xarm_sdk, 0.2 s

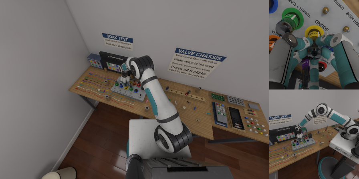R 629 274 117, 0 0 -100, 62 78 0, 21, tips 0 -18 146, 18 -6 146, 11 15 145, -10 15 145, -17 -6 146. Base. Camera 9 186 951, 55 -1 -84, -2 -100 0
arm.set_servo_cartesian([628.5, 274.0, 117.0, 179.9, 0.0, 141.7])
arm.set_gripper_position(112)
arm.move_thumb(0.0, -18.0, 145.7)
arm.move_index(17.9, -6.2, 145.5)
arm.move_middle(11.3, 15.1, 145.2)
arm.move_ring(-10.3, 15.1, 145.3)
arm.move_little(-17.0, -5.9, 145.7)
base.move(0.0, 0.0, 0.0)

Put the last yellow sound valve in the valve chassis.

arm.set_servo_cartesian([629.0, 273.4, 117.8, 180.0, -0.1, 141.7])
arm.set_gripper_position(33)
arm.move_thumb(0.0, -3.9, 138.1)
arm.move_index(-2.3, 1.0, 133.7)
arm.move_middle(-0.1, -1.4, 133.6)
arm.move_ring(1.1, -1.7, 133.8)
arm.move_little(2.7, 0.7, 133.9)
base.move(0.1, 0.1, 0.0)
